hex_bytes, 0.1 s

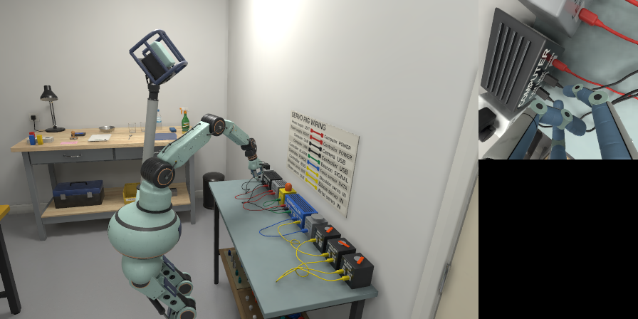R 154 723 1784, 34 94 10, -91 35 -24, 26, tips 0 29 102, 15 8 146, -15 9 146. Base. Camera 795, 1 32 95, 100 -3 0

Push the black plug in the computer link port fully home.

80680185D800800800D1B800800800800800800800800800800800800
